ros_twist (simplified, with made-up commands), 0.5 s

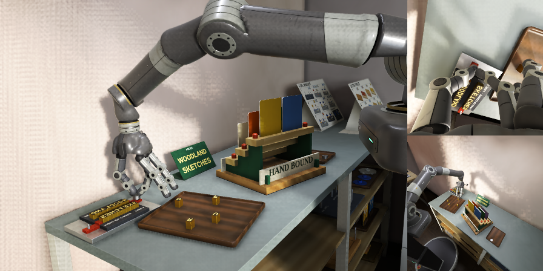R 760 -121 936, -2 0 -100, -100 -2 2, 0, tips 0 -13 175, 30 108 170, 0 10 178, -30 106 170. Base. Camera 293 763 1297, 27 -94 -21, -96 -26 -5

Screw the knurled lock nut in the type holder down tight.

twist: {linear: {x: 0.003, y: -0.001, z: 0.004}, angular: {x: 0.00, y: -0.01, z: -0.02}}
gripper: {position: 0.014}
thumb: {thumb_x: 0.000, thumb_y: -0.007, thumb_z: 0.002}
index: {index_x: 0.000, index_y: 0.016, index_z: -0.014}
middle: {middle_x: 0.000, middle_y: 0.008, middle_z: 0.002}
ring: {ring_x: 0.000, ring_y: 0.017, ring_z: -0.013}
cmd_vel: {linear: {x: 0.000, y: 0.000}, angular: {z: 0.000}}
